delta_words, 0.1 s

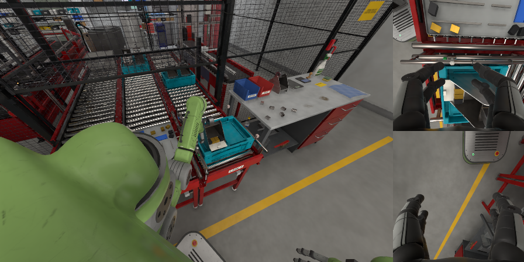R 433 674 -45, 0 100 0, -73 0 68, 126, tips 18 -74 147, 18 74 147, -18 74 147, -18 -74 147. L -5 597 521, -2 100 8, -38 -8 92, 54, tips 19 35 146, 18 -35 146, -18 -35 146, -18 36 146. Base. Head 43 46. Camera 844, 0 72 70, 100 0 0

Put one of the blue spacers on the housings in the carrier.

R right 0 tipaway 0 L left 58 down 14 near 1 tipnear 2 ccw 1 open 1t500500500i500500500m500500500r500500500 B500500500
